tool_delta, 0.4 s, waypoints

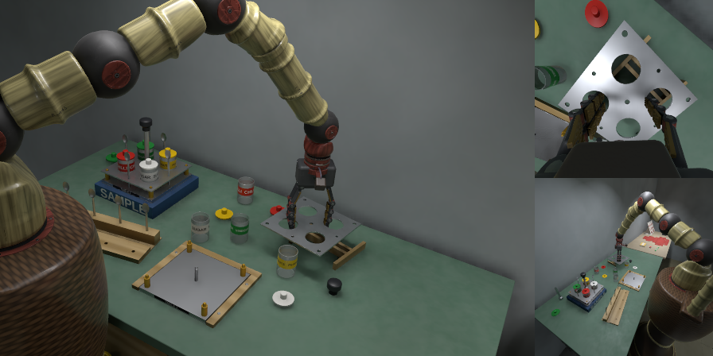R 173 800 1176, 1 100 1, 100 -1 9, 78. Base. Camera 896, 4 50 87, 100 -8 0

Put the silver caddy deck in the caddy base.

R438364487502500492492 B500500500
